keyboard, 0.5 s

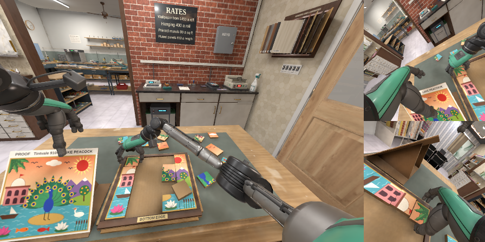R -210 425 403, -16 99 -2, -98 -16 -14, 66, tips 15 6 124, 24 87 126, 7 87 125, -9 40 62, -21 38 56. L -301 217 276, 0 100 -1, 36 -1 -93, 94, tips 15 8 124, 23 -102 125, 7 -101 125, -10 -40 66, -21 -39 59. Base. Camera 466, 2 47 88, 100 -5 0

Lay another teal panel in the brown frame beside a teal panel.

R> a2 r1 z5 thumb 0 -3 0 index 0 4 0 middle 0 3 0 ring 0 0 3 little -1 1 3 L> x1
